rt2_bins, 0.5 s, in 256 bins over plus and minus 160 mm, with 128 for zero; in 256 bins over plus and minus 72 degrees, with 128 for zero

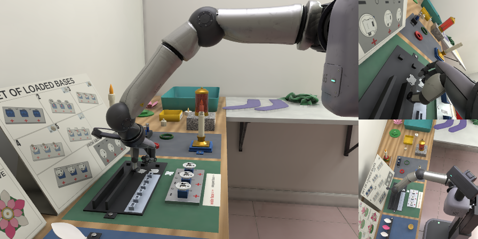R 530 -199 13, 0 0 -100, -32 -95 0, 16, tips 14 20 90, 14 60 91, 6 36 63, -8 34 56. Base. Camera 304 532 353, 16 -96 -25, -99 -16 -1

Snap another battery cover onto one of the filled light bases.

0 130 126 120 128 128 130 205 128 128 128 128 128 128 128 128 128 128 128 128 128 128 128
